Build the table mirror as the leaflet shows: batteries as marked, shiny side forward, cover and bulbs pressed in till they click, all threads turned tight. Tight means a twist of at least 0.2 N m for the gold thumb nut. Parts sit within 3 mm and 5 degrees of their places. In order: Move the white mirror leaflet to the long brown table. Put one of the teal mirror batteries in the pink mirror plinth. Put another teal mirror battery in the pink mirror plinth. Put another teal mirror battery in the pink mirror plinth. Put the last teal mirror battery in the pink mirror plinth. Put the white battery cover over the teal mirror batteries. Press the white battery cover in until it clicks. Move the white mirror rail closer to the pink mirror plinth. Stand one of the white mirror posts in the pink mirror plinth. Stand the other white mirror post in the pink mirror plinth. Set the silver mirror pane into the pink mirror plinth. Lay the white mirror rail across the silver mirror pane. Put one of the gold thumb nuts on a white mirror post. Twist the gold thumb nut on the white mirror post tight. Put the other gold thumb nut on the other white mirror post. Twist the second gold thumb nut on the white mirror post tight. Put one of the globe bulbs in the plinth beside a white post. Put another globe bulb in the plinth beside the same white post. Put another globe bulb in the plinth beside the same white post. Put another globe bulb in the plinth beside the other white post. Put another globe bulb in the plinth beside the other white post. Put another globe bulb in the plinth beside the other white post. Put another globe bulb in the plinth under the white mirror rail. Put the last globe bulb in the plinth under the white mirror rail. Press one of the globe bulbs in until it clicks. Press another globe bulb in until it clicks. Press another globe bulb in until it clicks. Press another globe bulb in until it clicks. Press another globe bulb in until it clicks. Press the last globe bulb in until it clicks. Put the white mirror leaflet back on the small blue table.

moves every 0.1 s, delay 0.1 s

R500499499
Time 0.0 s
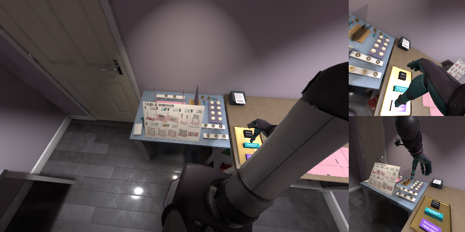C558 R613667328500600500536500593096t515488623i521606624m504606625r487607622l472604602e568538284

B503503500
B511510500
B522521500
B532531500
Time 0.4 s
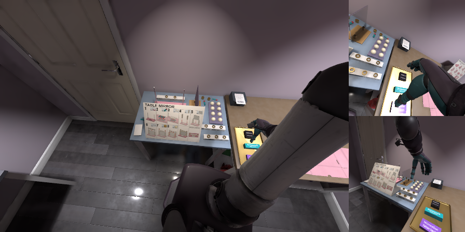C558 R612667329500600500536500593096t515488623i521606624m504606625r487607622l472604602e567538285

B539538500
B543541500
B544541500
B541539500
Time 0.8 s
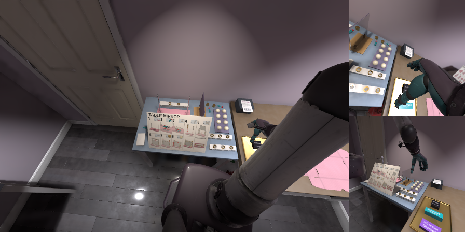C558 R613667328500600500536500593096t515488623i521606624m504606625r487607622l472604602e568538283

B536534500
B528527500
B517517500
B506506500
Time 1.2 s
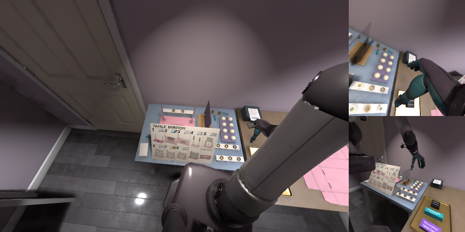C558 R613667327500600500536500593096t515488623i521606624m504606625r487607622l472604602e569538282

hold
hold
hold
hold
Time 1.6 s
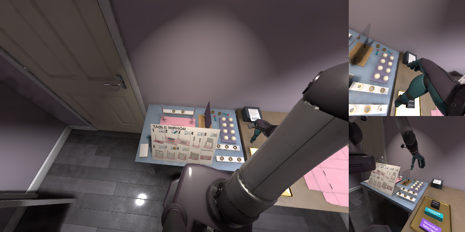C558 R613667328500600500536500593096t515488623i521606624m504606625r487607622l472604602e568538284

hold
hold
hold
hold
Rr500498500
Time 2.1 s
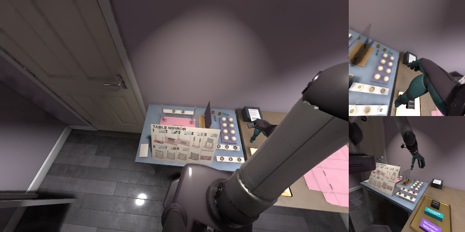C558 R613667328500600500536500593096t515488623i521606624m504606625r487607622l472604602e568538284

Ri501500500m501500500r500475500l501490505
Ri502500500m502500500r501445484l504460505
Rr502440459l507438484
Ri502500500r502461446l506448457
Rr502487462l503475456
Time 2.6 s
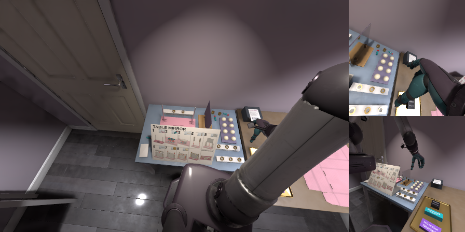C558 R613667328500600500536500593096t515488623i523605624m506606625r489545594l477551599e568538284

Rl500497472
Rr500500495l500500493
R496499500t500506501i500491501m500493500r500500498l500500496
R484495503499500500500t500512501i500485501m500488500
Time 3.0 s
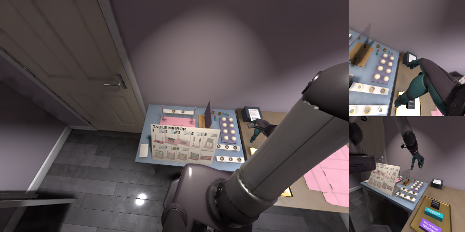C558 R613667328500600500536500593096t515488623i524605624m506606625r490540567l478538562e568538284

R467490506497501499500t500513501i500486500m500488500
R448485511495501498500t500513500i500489500m500488500
R434483514494500497500t500512500i500488500m500488500
R425485516493499497500t500513500i500487500m500488500
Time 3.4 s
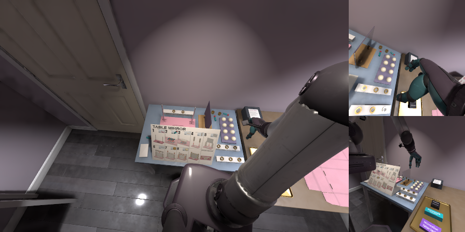C558 R602664331501600496537503593070t515504624i524587625m506591625r490540566l478539560e558534278

R421489516492498497500t500513500i500488500m501488500
R420492517491496497500t500511500i500490500m501488500
R420494517490495497500t500510500i500495500m500489500e473497492
R419494518489493497500t500502500i500496500m500495500e484499496
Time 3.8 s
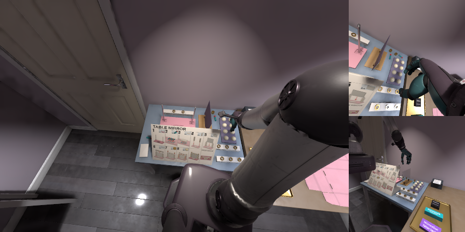C558 R577660337505599487535510593040t515518624i524572625m507575625r490540566l478539560e545531273

R419494517488492496500t500502500m500497500
R419494517487490495500t500501500i500498500m500498500
R419494516485487493500t501510498i499495499m500494498r500501498l501501498
R418496513481484491500t500504499i500498499m500498499r500500499l501501500
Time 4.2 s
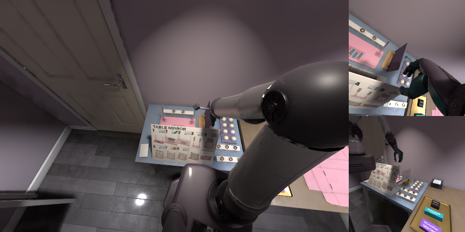C558 R550658342513596475527521594033t515522624i524570625m506570625r490540566l478539560e541532276

R419501509478482488500t499500500i500501500m500501500r500500501
R426510502477481486500t499496501r500500501l500500501
R438519496479482486500
R459525490485487489500
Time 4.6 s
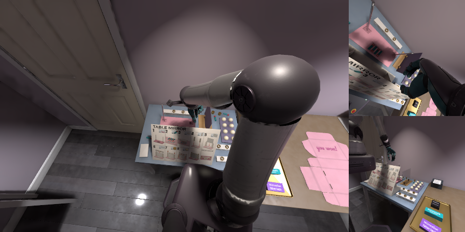C558 R525659345532584457513541590031t515524624i524569625m506570625r490540566l479539560e532539288

R478525487491492494500
R492517489
hold
hold
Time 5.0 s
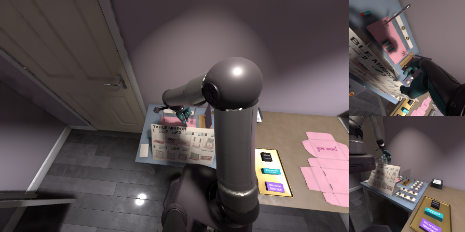C558 R517666341543576452508550586031t515523624i524570625m506570625r490540566l479539560e527544294

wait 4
R501499498
R502499497
hold
R501499498
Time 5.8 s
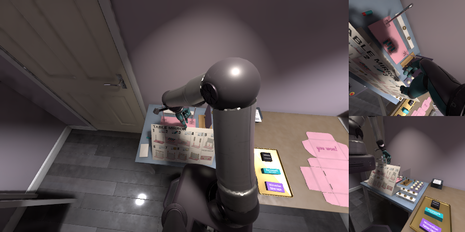C558 R517666341543577452507550586031t515523624i524570625m506570625r490540566l479539560e527543294

hold
hold
R500508495
R499516490
R499523486
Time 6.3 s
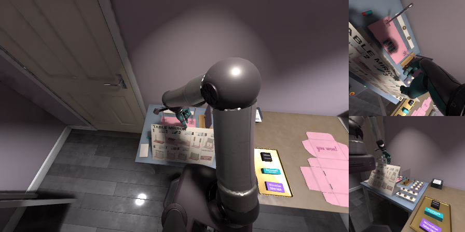C558 R517666341543577452507550586031t515523624i524570625m506570625r490540566l479539560e527544294

R498523486
R499520487
R499515490t500505500i500496500m500496500
R500509493
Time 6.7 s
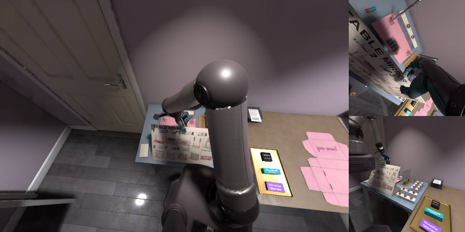C558 R517674337543576452507550586031t515523624i524570625m506570625r490540566l479539560e524546296

R500505496t500505500i500495500m500496500
Rt500504500i500495500m500496500
R501500498t500504500i500495500m500496500
Rt500504500i500495500m500495500
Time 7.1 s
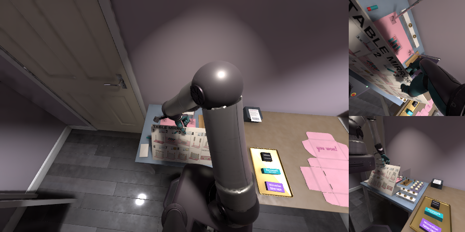C558 R516677335543577452507550586020t515529624i524563625m506565625r490540566l479539560e522547297

Rt500504500i500495500m500495500
Rt500504500i500495500m500495500
Rt500504500i500495500m500495500
Rt500504500i500495500m500495500
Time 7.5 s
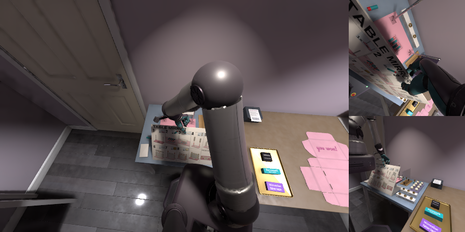C558 R517677335543577452507550586009t515534624i524557625m506559625r490540566l479539560e522547297

Rt500504500i500495500m500495500
Rt500504500i500495500m500495500
Rt500505500i500498500m500496500
Rt500506498i499496498m500498498
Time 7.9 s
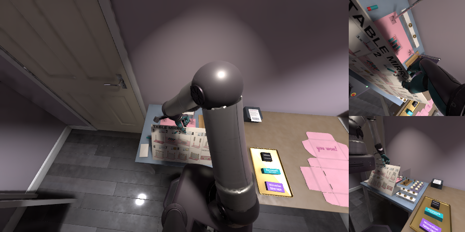C558 R517676335543577452507550586001t515537625i524553626m507553626r490540566l479539560e522547297

Rt502518492i497490495m499492495r500500498l500500498
Rt504529485i496485493m498487492r500500497
Rt504531484i495483492m498485492l501500497
R500497499r500500497
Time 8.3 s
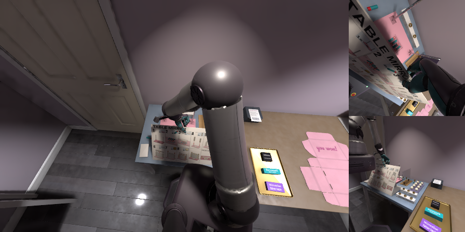C558 R517677335543577452507550586000t515540624i525552625m503552624r490540564l478539558e522547297

R500494499r500500497l501501498
R500492498m498487493l501500498
R501491498r500500497l500500498
R501491499
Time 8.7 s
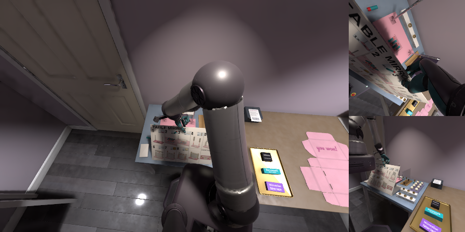C558 R517675335543577452508550586000t517539624i528551625m508551624r490540561l479540555e523546295

R501491499m496488493r500501497l500500498
R500491499
R500491499r500501498l500501498
R500491499
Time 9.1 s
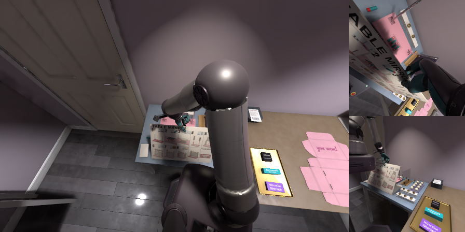C558 R517673335543577452508550586000t517539624i528551625m509551625r491541558l479540553e524545294

R501492499t502531484i491484492r499501498
R501494499
Rr499501499l500501499
hold
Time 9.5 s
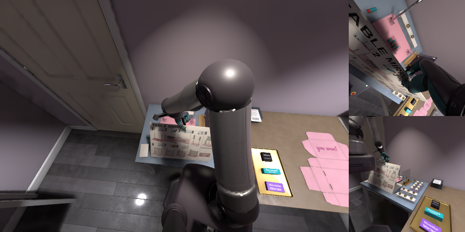C558 R517671335543577452507550586000t517540624i525552625m508551624r490542556l478541552e525544293

R500498499
hold
hold
hold
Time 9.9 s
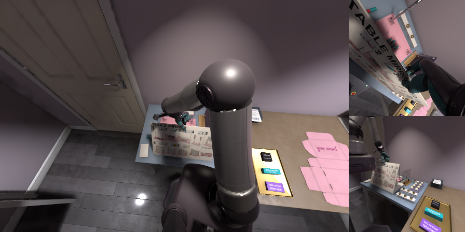C558 R517670335543577452507550586000t517539624i524552625m508551624r490542556l478542551e525544293

R502488493500499500500
R503478487
R506469482500498500500
R509466481
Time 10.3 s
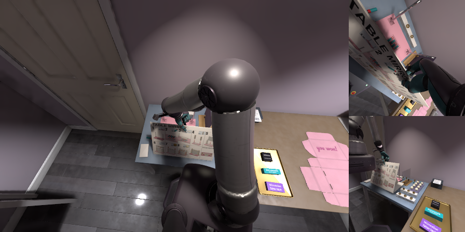C558 R517666333543577453507550587000t517539624i524552625m508551624r490542556l478542551e527540288

R518468481
R528472482499499500500
R544479485
R558486488
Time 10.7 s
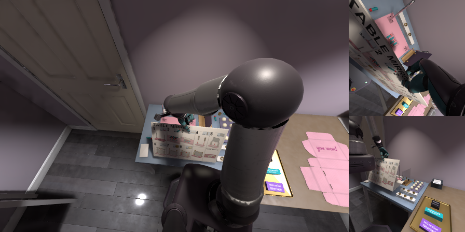C558 R523657327544577453505550587000t517539624i524552625m508551624r490542556l478542551e535534278

R567492491
R571495492
R572496492
R572496491
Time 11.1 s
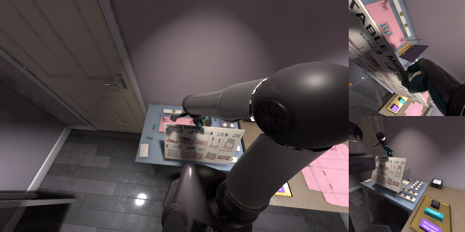C558 R545654325544577453505550586000t517539624i524552625m508551624r490542556l478542551e542531271

R572496491
R572496491
R572496492
R572496492
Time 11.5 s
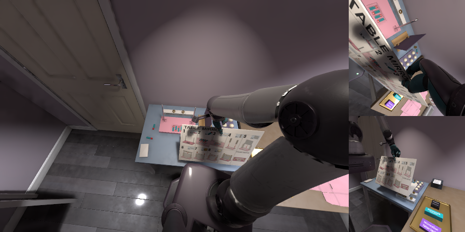C558 R568653322544577453505550586000t517539624i524552625m508551624r490542556l478542551e547530267

R572497492
R572496492500500499500
R572496493
R572496495t501531484i495483492m497489494r500501500
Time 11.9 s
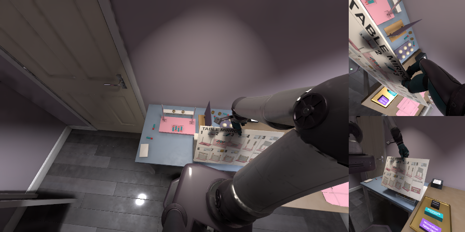C558 R592652320544576453505550586000t517539624i524552625m508551624r490542556l478542551e552530269

R572497498
R572497501
R570497505
R568497508
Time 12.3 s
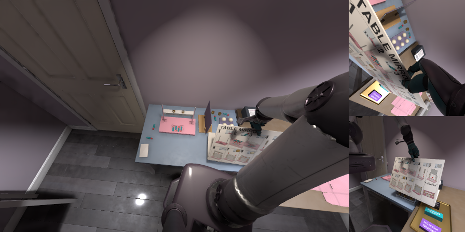C558 R616652320544576453506550586000t517540624i521553625m509551624r490543556l478542551e561532274

R566497511
R564498513
R563498516
R562498518
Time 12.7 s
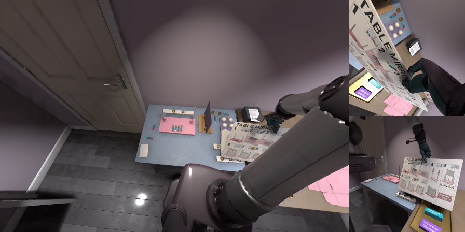C558 R637651324544576453505550586000t517540624i521553625m508551624r490543556l478542551e573537279

R562498520
R562499520
R561499521t500530484m497488493
R560498521
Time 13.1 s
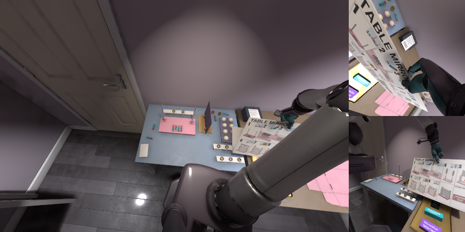C558 R658651331544576453505550586000t517540624i521553626m508551624r490543556l478542551e587546284

R556498520
R550499517m503491495
R541500513
R531500511t500530485i498481491
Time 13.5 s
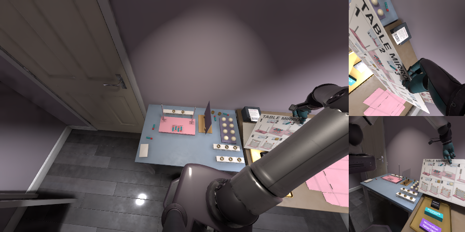C558 R676651338544576453505550586000t516540624i521553626m504550624r490543556l478542551e598556287

R525500509
R520500508
R514500505t498530484i496484492m498490494
Ri496486493m498489493
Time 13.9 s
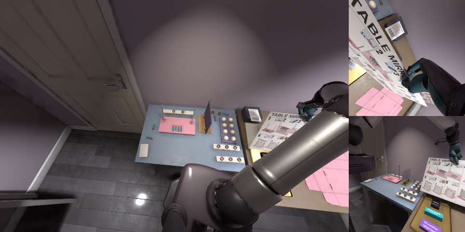C558 R685652341544576453505550586000t516539624i524552625m507552625r490543556l478542551e603562289

hold
Ri495488495m500489494
hold
hold
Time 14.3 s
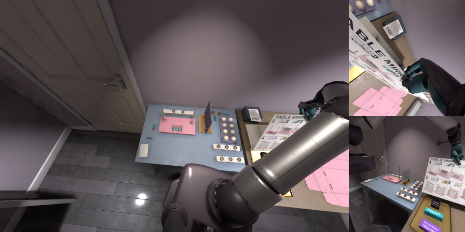C558 R687652342544576453505550586000t515539624i525552625m503552624r490543556l478542551e603563290

Ri495486493
hold
R497498500i496484492
Ri498482492
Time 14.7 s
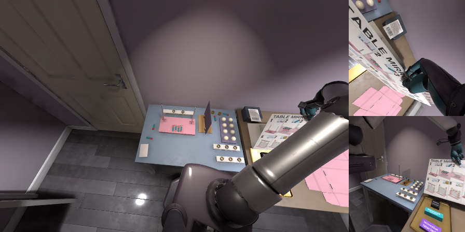C558 R687652342544576453505550586000t513540623i521553625m501551624r490543556l478542551e603563290

hold
Ri498481491
hold
hold
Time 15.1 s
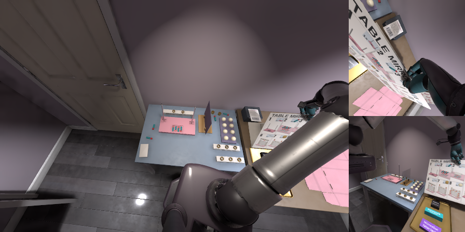C558 R686652342544576453505550586000t514540624i523553626m502551624r490543556l478542551e603563290

R500504501500499503500t499531484i495485493
R502510504500499505500i495488494
R503514507500499505500m504488493
R502514509i496485493
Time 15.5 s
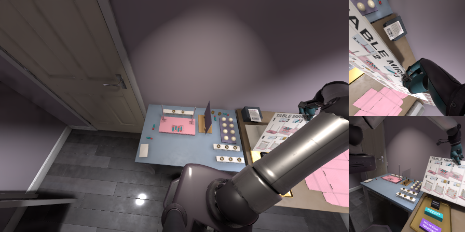C558 R687654343542578453503550586000t513539624i524551625m501551624r490543556l478542551e606566290

R500513510500500502500
R498512511500500501500
R498510511
R498510511
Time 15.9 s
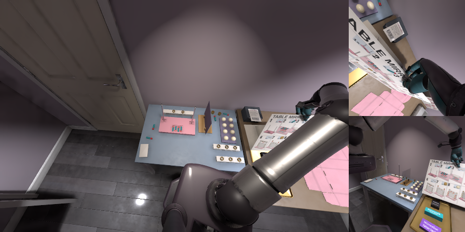C558 R687659346540579453502550586000t513539624i525551625m501551624r490543556l478542551e607571293

R499509510
R499509509
R500508507
R499508505
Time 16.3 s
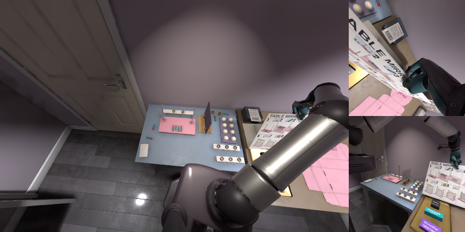C558 R687663350540579453502550586000t513539624i525551625m501551624r490543556l478542551e608575295

R499509503i495484492m503487493
R499508502
R499508503i496483491m502488494
R500507505m498492497
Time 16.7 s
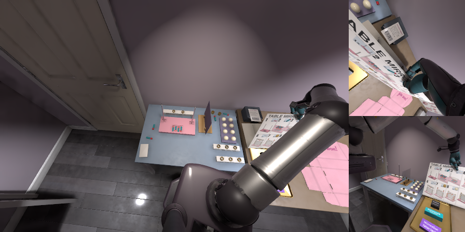C558 R687666351540579454502550587000t511539623i520551625m508551624r490543556l478542551e609577296

R499507507500501499500
R500505509500502499500t504531485i499484493m497491496
R500504510500502499500t505530485m498489495
R500504511500502499500
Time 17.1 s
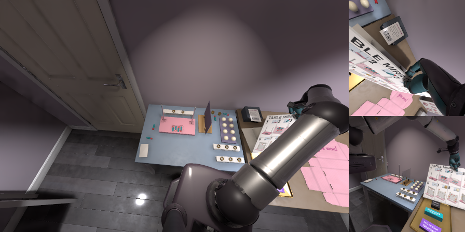C558 R688668354540579453503550587000t510540623i520551625m507553625r490543556l478542551e609581299

R500504510t506530485i499483491m499488493
R499504510500501498500
R500503509
R500504508500502499500i496486493m496490495
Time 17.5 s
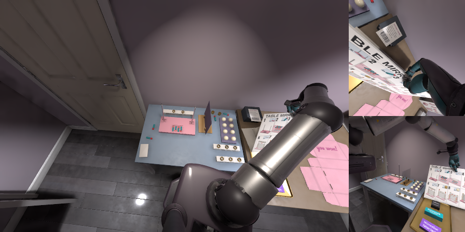C558 R688670357540578452505550586000t512540623i524550625m509552624r490543556l478542551e608584301

R500504508
R500504508500502499500t506531484m497489494
hold
Rt508530485i499485492m499487493
